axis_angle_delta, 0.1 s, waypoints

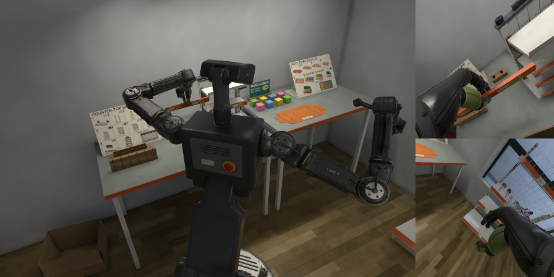R 290 -581 1150, 7 -5 -100, 86 -50 8, 42, tips 15 18 124, 24 75 125, 6 75 125, -10 40 66, -21 39 59. L 479 382 1120, 4 4 -100, -70 -71 -5, 5, tips 15 -37 125, 24 -57 125, 6 -57 125, -10 -43 56, -22 -42 51. Base. Camera -837 -321 1798, 77 35 -53, 37 -93 -7

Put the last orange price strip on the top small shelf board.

right position: 0.0 0.0 0.0; rotation: -0.28 0.62 -0.74 0.1; thumb: 0.0 -0.1 0.0; middle: 0.0 0.1 0.0; ring: 0.0 0.0 -0.1; little: 0.0 0.0 0.0
left position: 4.0 -6.7 2.1; rotation: -0.71 0.69 -0.12 1.8; gripper: 0.0; thumb: 0.2 -1.2 -0.4; index: -0.1 0.6 -0.2; middle: 0.1 0.5 -0.2; ring: 0.0 0.1 0.0; little: 0.0 0.0 0.0
base: 0.0 0.0 0.0
